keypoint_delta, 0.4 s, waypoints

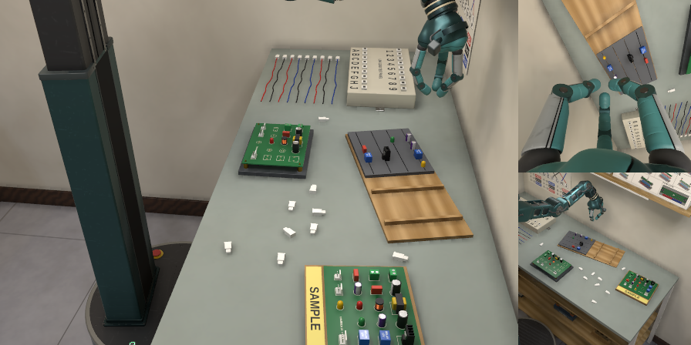R 356 500 1072, 0 100 1, -55 -1 83, 15, tips 0 -16 153, 14 8 152, -14 8 152. Base. Camera 715, -2 55 84, 100 4 0

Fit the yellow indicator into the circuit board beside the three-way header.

R499596500504500497499500504t500500499i501500500m500500500 B500500500
